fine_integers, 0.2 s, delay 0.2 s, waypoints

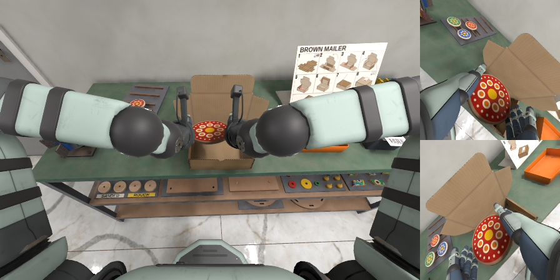R 452 -4 1033, 49 79 -38, 52 -61 -60, 25, tips 47 87 62, 22 120 82, 4 129 86, -15 121 82. L 451 7 1028, 48 -79 -38, -50 -61 61, 25, tips 47 -87 63, 22 -121 81, 4 -129 86, -15 -122 82. Base. Head 0 52. Camera 129 1 1376, 61 0 -79, 0 -100 0
45235,-416,103299,-20530,-3197,-9053,2452,4699,8749,6200,2232,12040,8153,372,12882,8566,-1487,12135,8212,45092,687,102814,20554,-3051,8922,2516,4667,-8696,6253,2230,-12055,8148,384,-12889,8555,-1477,-12187,8174,0,0,0,10,9090

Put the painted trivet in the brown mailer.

45167,314,103460,-20147,-3175,-8983,1088,4702,8761,6202,2257,11987,8226,163,12213,9286,-1459,11129,9214,45111,-161,103047,20174,-3199,8778,1041,4676,-8691,6255,2294,-12077,8129,167,-12116,9328,-1376,-11005,9118,-89,-1706,47,18,9071
